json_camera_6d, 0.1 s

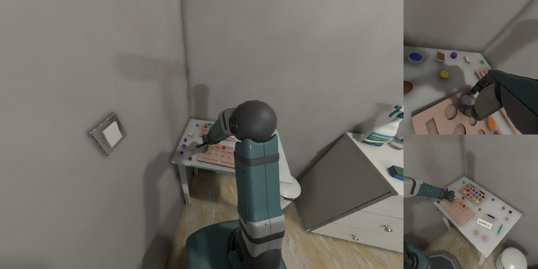R 25 86 875, 0 73 69, -21 -67 71, 11, tips 15 29 124, 15 65 125, 7 45 63. Base. Camera 687, 0 -73 -68
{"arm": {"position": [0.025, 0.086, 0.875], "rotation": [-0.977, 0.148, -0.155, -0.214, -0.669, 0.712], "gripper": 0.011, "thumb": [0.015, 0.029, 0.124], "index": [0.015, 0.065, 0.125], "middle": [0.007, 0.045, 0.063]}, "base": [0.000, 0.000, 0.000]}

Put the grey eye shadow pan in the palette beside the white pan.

{"arm": {"position": [0.025, 0.086, 0.875], "rotation": [-0.977, 0.148, -0.156, -0.215, -0.669, 0.712], "gripper": 0.008, "thumb": [0.015, 0.030, 0.124], "index": [0.015, 0.065, 0.125], "middle": [0.007, 0.044, 0.063]}, "base": [0.000, 0.000, 0.000]}
